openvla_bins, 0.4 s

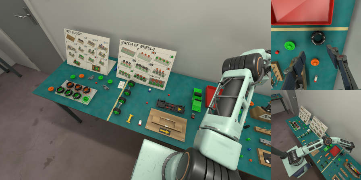R 718 8 786, 23 57 79, 8 -82 57, 63. Base. Camera 767, 0 -57 -82

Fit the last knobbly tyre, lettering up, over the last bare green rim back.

128 128 128 128 128 128 116 128 124 128
